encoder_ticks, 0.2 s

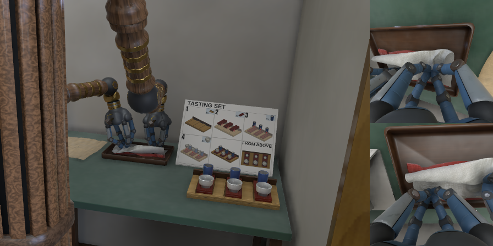R joints 2 28 -11 62 5 -89 -38, 740 -196 32, 0 0 -100, 71 70 0, 0, tips 0 -8 179, 10 0 180, 0 7 181, -11 0 180. L joints -20 27 1 62 15 -83 -27, 704 -57 39, 0 -29 -96, -71 67 -21, 8, tips 0 18 175, 14 0 177, 4 -10 173, -4 4 181. Torso joints 560. Base. Camera -776 -558 617, 95 14 -28, 17 -98 6
2076,2366,1925,2756,2105,1030,1621,0,0,-8,179,10,0,180,0,7,181,-11,0,180,1820,2359,2064,2753,2223,1099,1740,8,0,18,175,14,0,177,4,-10,173,-4,4,181,560,0,0,2048

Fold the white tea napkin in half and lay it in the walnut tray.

2075,2366,1925,2755,2105,1030,1621,0,0,22,158,-32,0,146,0,-36,147,32,0,146,1820,2359,2063,2750,2222,1101,1740,0,0,1,163,-20,0,151,0,16,153,41,0,146,560,0,0,2048
